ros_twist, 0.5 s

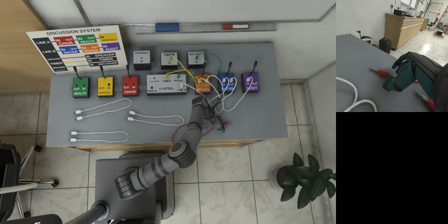R 338 -472 19, 12 -56 -82, -98 -21 0, 14, tips 14 21 90, 14 58 91, 5 37 63. Base. Camera 117 -148 1280, 23 -3 -97, -4 -100 2

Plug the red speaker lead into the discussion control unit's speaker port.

twist: {linear: {x: 0.005, y: -0.016, z: -0.028}, angular: {x: 0.01, y: 0.00, z: -0.02}}
gripper: {position: 0.014}
thumb: {thumb_x: 0.000, thumb_y: 0.000, thumb_z: 0.000}
index: {index_x: 0.000, index_y: 0.000, index_z: 0.000}
middle: {middle_x: 0.000, middle_y: 0.000, middle_z: 0.000}
cmd_vel: {linear: {x: 0.000, y: 0.000}, angular: {z: 0.000}}
